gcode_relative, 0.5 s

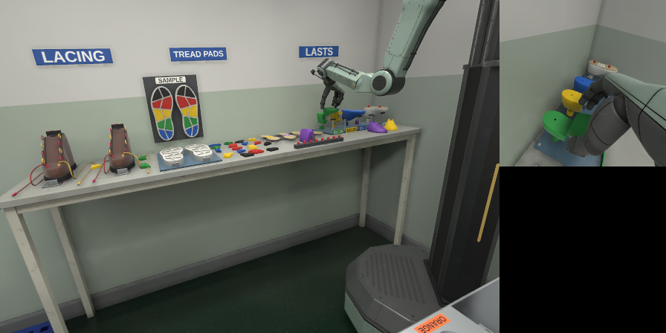R 440 -462 978, 28 -29 -91, -66 -75 4, 71, tips 19 11 148, 31 101 150, 8 101 149, -13 48 79. Base. Camera 292 1084 1111, 38 -87 -31, -92 -38 -7

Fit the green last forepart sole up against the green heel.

G91 G1 X-21.7 Y-23.9 Z21.9 A2.2 B13.4 C-5.6 S71.6
